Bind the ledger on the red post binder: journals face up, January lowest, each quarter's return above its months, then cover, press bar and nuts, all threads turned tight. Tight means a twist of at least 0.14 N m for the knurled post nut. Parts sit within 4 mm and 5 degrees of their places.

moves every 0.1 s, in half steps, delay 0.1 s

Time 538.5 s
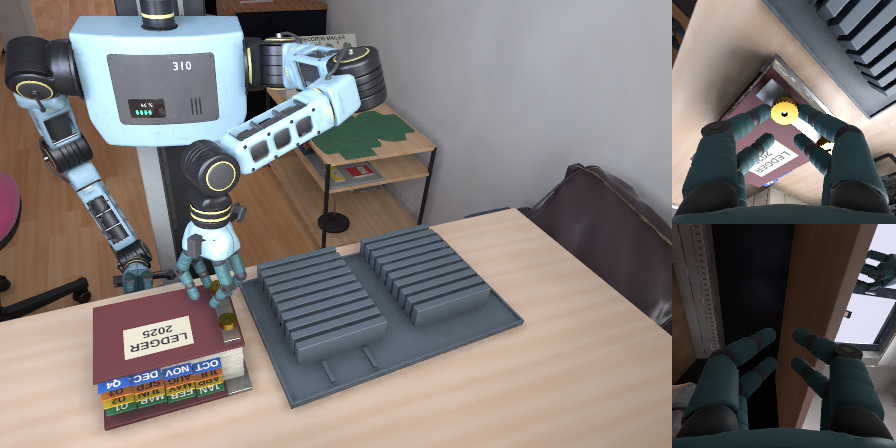C537 R398703442539487409508402518016t519484631i519517631m481516631r481484631e341646513 L452645397494599487591500458023t519520631i519480631m481482631r481519631e508573457

L491500509500576500500m500505500r500496501e502508499
L488498512500608500500r500496500
L488498517500632500500t500497499i500504499m500503499r500498499
L492498520500642500500t500492497i500512496m500509496r500491496
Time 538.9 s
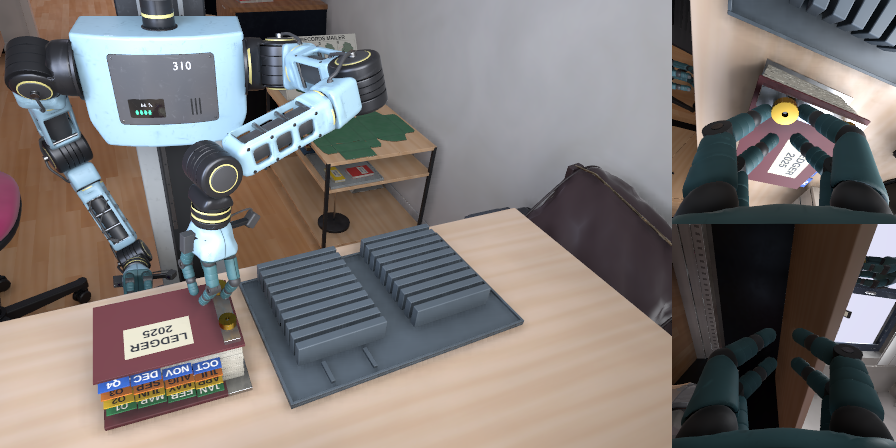C537 R398703442539487409508402518016t519484631i519517631m481516631r481484631e341646513 L450645399489599491563500423024t519521631i519481631m481487631r481515631e509574457

L494500520500646500500t500487496i500519493m500516493r500485493
L499500521500648500500t500486495i500521491m500517492r500484492
L501498521500648500500m500511495r500489495
L506498522500648500500i500521491
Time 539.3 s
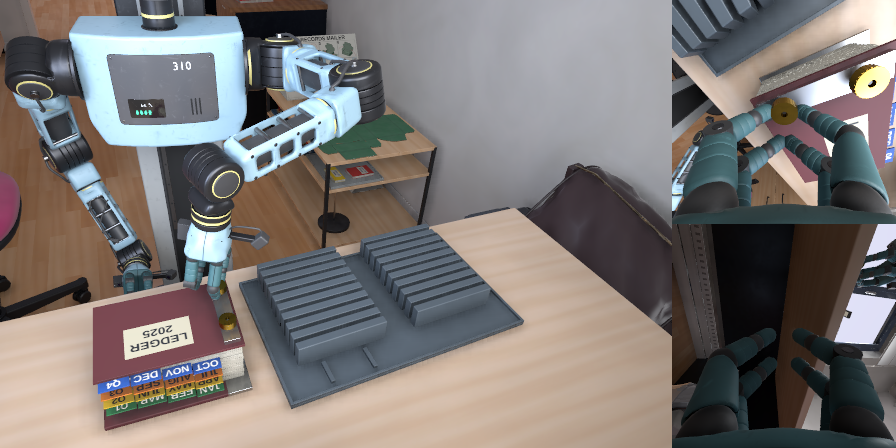C537 R398703442539487409508402518016t519484631i519517631m481516631r481484631e341646513 L449645402487599502486500401020t519519630i519482631m481495628r481507627e509578456

L509498520501648502500e490506494
L514498516501648502500
L517498512500648500500
L518498509500644500500
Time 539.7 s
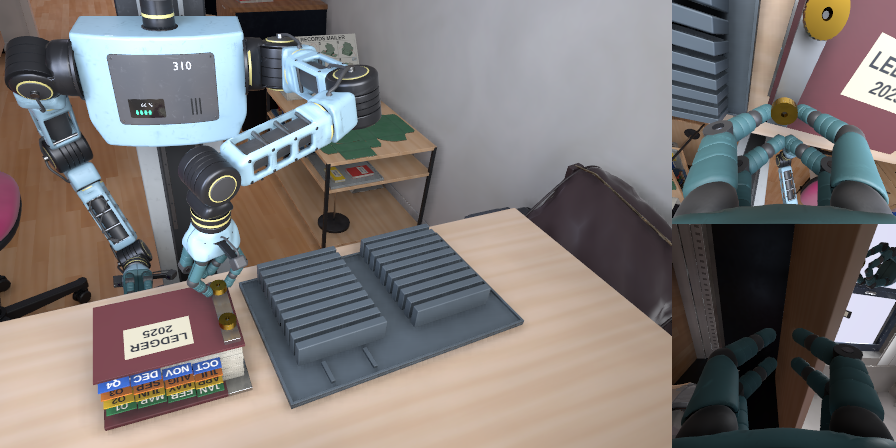C537 R398703442539487409508402518016t519484631i519517631m481516631r481484631e341646513 L451645405492599512417500444020t519519630i519482631m481495628r481507628e507580455

L514498507500620500500
L512498503500592500500
L507498501500570500500
L506498499500560500500
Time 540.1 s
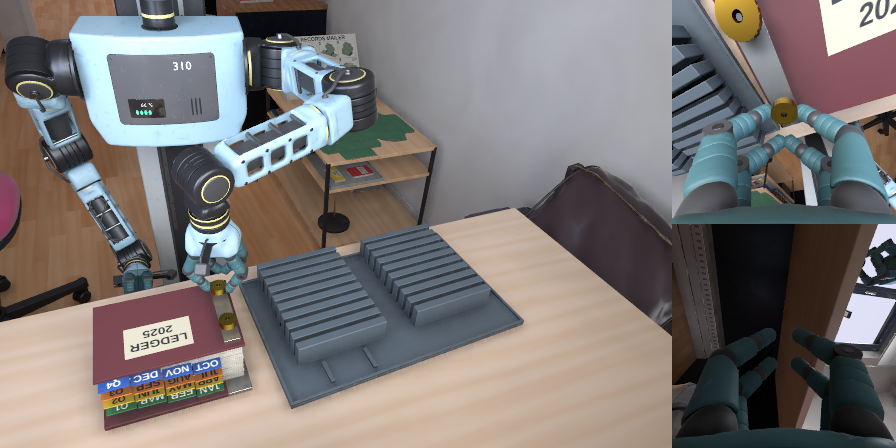C537 R398703442539487409508402518016t519484631i519517631m481516631r481484631e341646513 L454645406501599514400500505020t519519630i519482631m481495628r481507628e505581453

L506498499500556500500
L504498500498552501500
L504498500498542501500
L502498499500532500500
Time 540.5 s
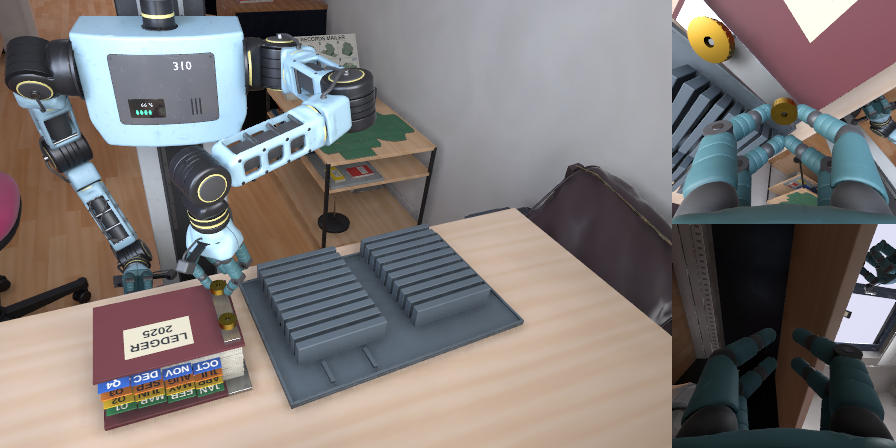C537 R398703442539487409508402518016t519484631i519517631m481516631r481484631e341646513 L455645406505599513407500536020t519518630i519482631m481495628r481507628e505581453

L502498499500524500500
L500498500500520500500
L500498500500518500500
L500498500500520500500
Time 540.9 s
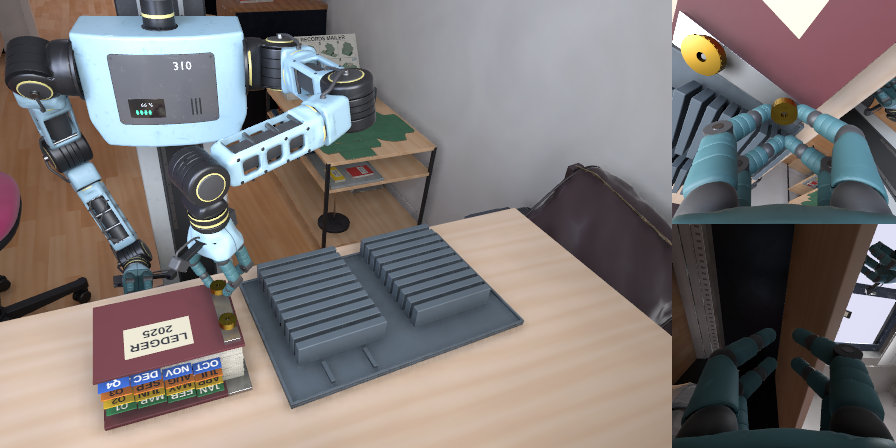C537 R398703442539487409508402518016t519484631i519517631m481516631r481484631e341646513 L456645405507599512413500549020t519518630i519482631m481495628r481507628e505581453

L502498499500530500500
L502498499500540500500
L503498496500548500500
L503498496500552500500
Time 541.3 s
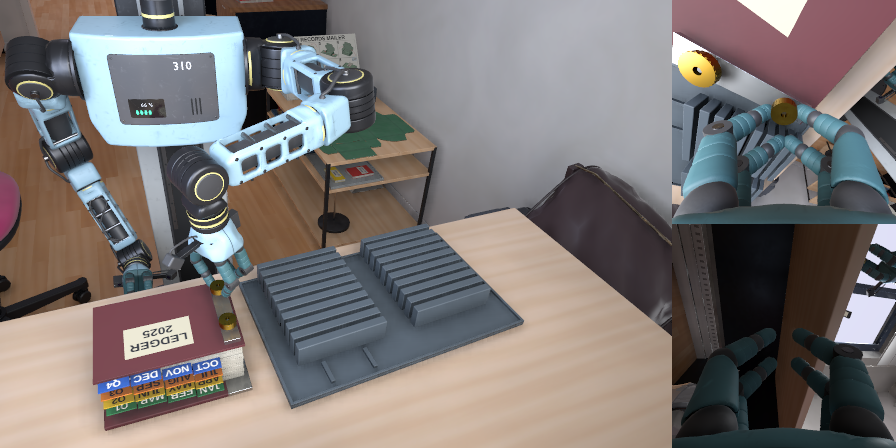C537 R398703442539487409508402518016t519484631i519517631m481516631r481484631e341646513 L457645405509599511423500563020t519518630i519482631m481495628r481507628e505581453

L503498496500554500500
L503498496498554501500
L501498497498544501500e500494500
L501498497500532500500
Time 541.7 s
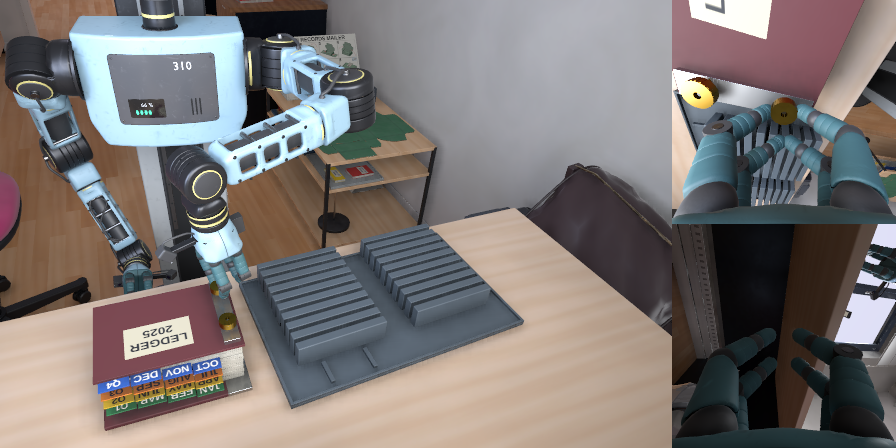C537 R398703442539487409508402518016t519484631i519517631m481516631r481484631e341646513 L458645404512599508445500583021t519519630i519481631m481495628r481507628e505581453

L499498498500524500500
L499498498500520500500
L499498498500520500500
L500498500500520500500
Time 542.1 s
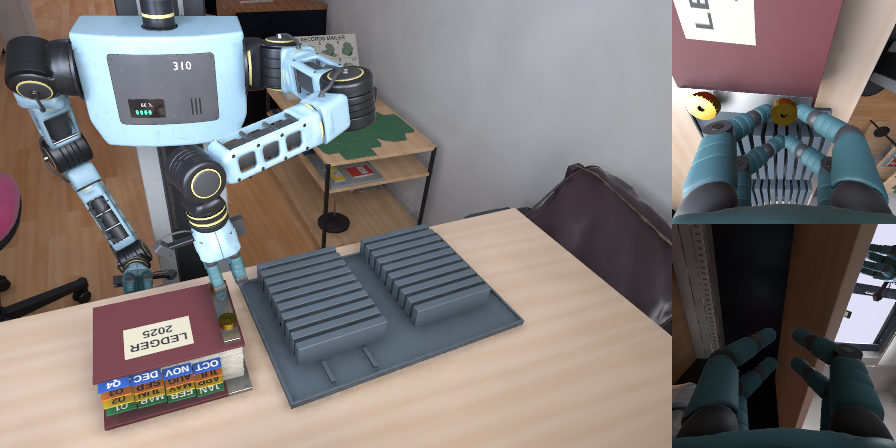C537 R398703442539487409508402518016t519484631i519517631m481516631r481484631e341646513 L458645403513599506457500590020t519519630i519482631m481495628r481507628e505580453

L500498500500518500500
L500498500500518500500
L500498500500518500500t499489497i501522491m500510495
L500498500500518500500
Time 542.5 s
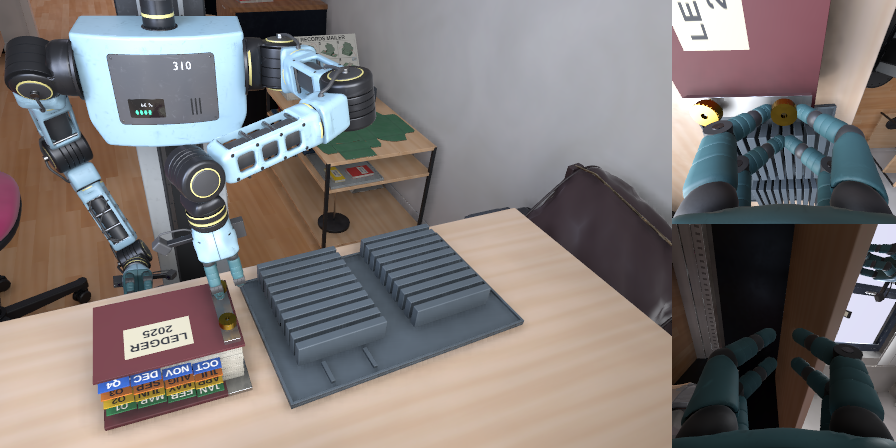C537 R398703442539487409508402518016t519484631i519517631m481516631r481484631e341646513 L458645403514599505467500594020t519518630i519482631m481495628r481507628e505580453

L500498500500518500500
L500498500500518500500
L500498500500520500500
L500498500500520500500
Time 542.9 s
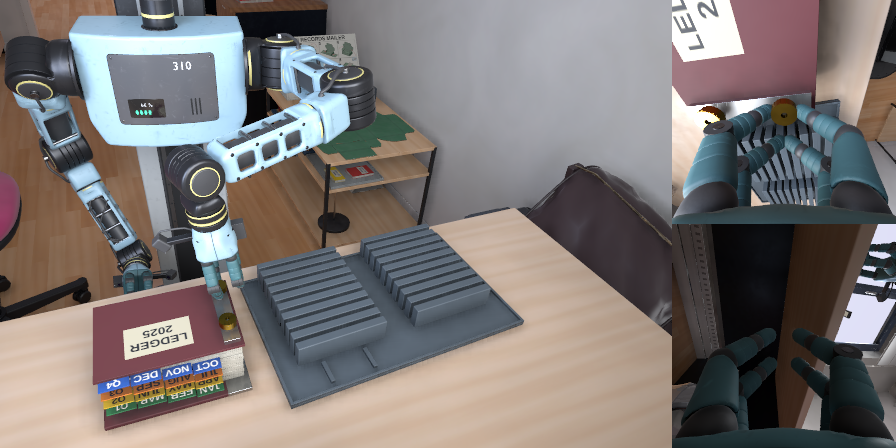C537 R398703442539487409508402518016t519484631i519517631m481516631r481484631e341646513 L458645402514599504476500597019t519518631i519482631m481495628r481507628e505580453

L500498500500520500500
L500498500500518500500
L499498503500500500500
hold
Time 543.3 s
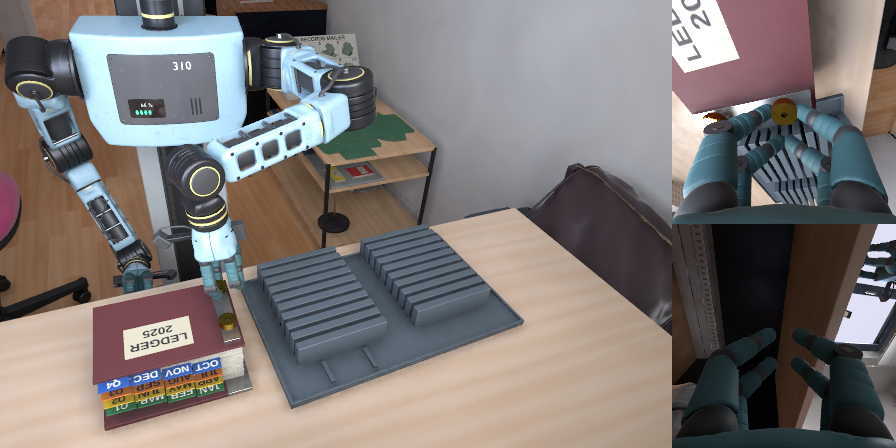C537 R398703442539487409508402518016t519484631i519517631m481516631r481484631e341646513 L458645402514599502486500599019t519518631i519482631m481495628r481507628e505580453

hold
hold
hold
L500498500500508500500
L500498500500516500500
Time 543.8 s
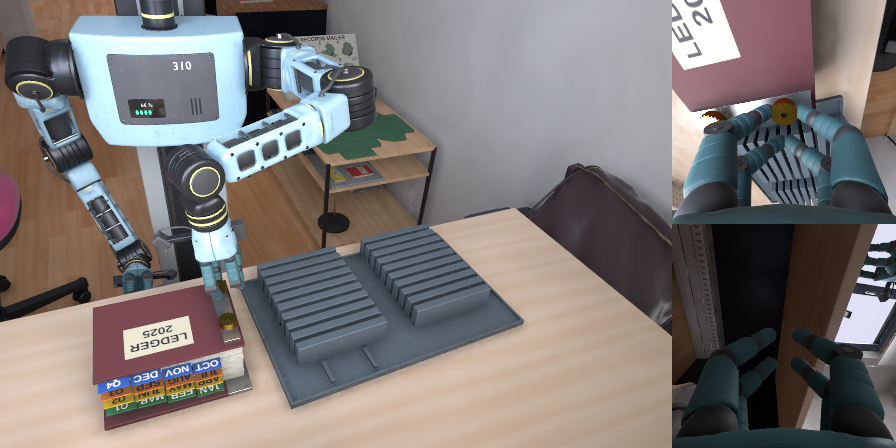C537 R398703442539487409508402518016t519484631i519517631m481516631r481484631e341646513 L458645402514599503482500598019t519518631i519482631m481495628r481507628e505580453

L500498500500520500500
L500498500500522500500
L500498500500522500500
L499498498500522500500
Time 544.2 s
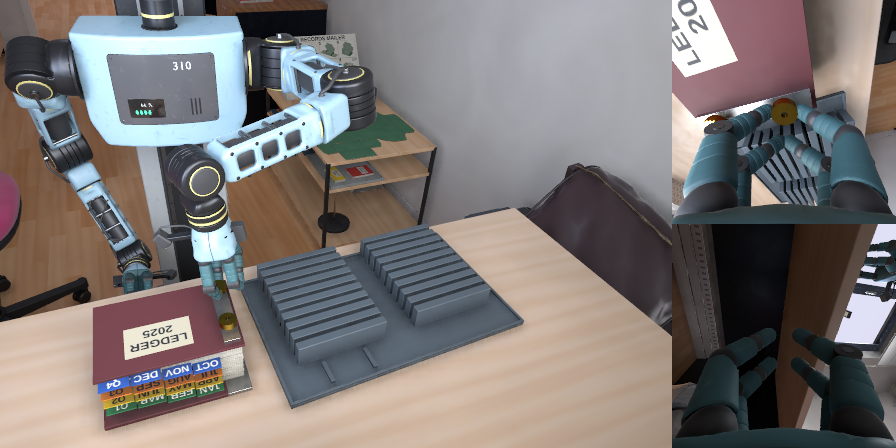C537 R398703442539487409508402518016t519484631i519517631m481516631r481484631e341646513 L458645402515599502491500600019t519518631i519483631m481495628r481507628e505580453

L499498498500522500500
L498498501500520500500
L498500501498516501500
hold
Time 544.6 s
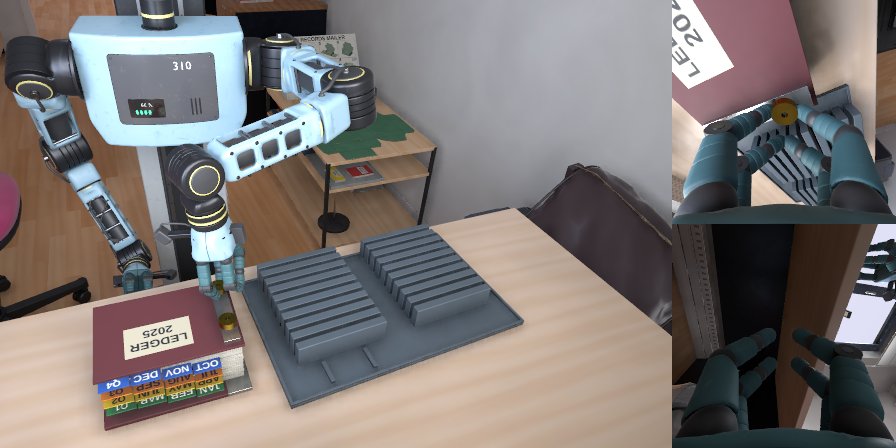C537 R398703442539487409508402518016t519484631i519517631m481516631r481484631e341646513 L458645401515599500503499600019t519518631i519483631m481495628r481507628e505580453

hold
L499498503500502500500
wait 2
Lt500494498i501511496m500505498r500495498
Lt500499500i500499500m500501500r500501500
Lt500502500i500498500m500498500r500502500
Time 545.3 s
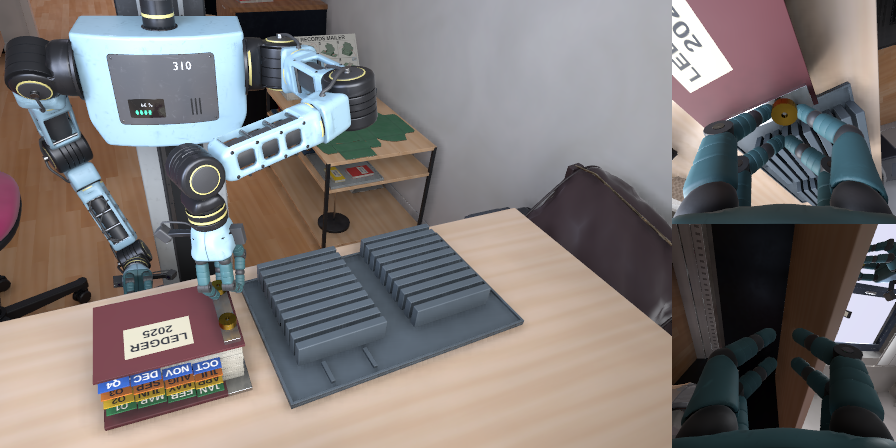C537 R398703442539487409508402518016t519484631i519517631m481516631r481484631e341646513 L458645401514599499506500600020t519518631i519482631m481495628r481507628e505580453

Lt500504500i500496500m500496500r500504500
Lt500511500i500491500m500483502r500514502
Lt499510500i500490499m500482502r500516502
L501500502t499505500i500494500m500483502r500514502
